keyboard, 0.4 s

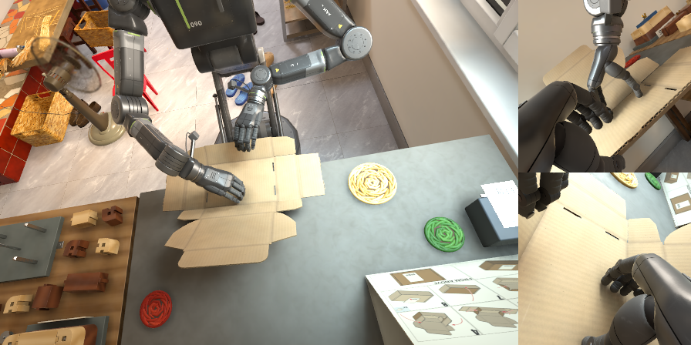R -239 785 370, 0 100 -1, 98 0 -21, 68, tips 15 5 125, 21 89 126, 3 88 125, -12 90 122, -27 91 108. L -183 745 512, -19 83 -52, 27 56 78, 42, tips 15 -15 125, 21 -72 125, 4 -72 125, -13 -72 121, -28 -74 109. Base. Camera 802, -15 87 47, 98 17 0

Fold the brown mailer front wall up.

R> z6 thumb 1 -1 -1 middle 0 1 0 L> d2 r9 s49 i12 q2 l4 x18 thumb -1 -5 -2
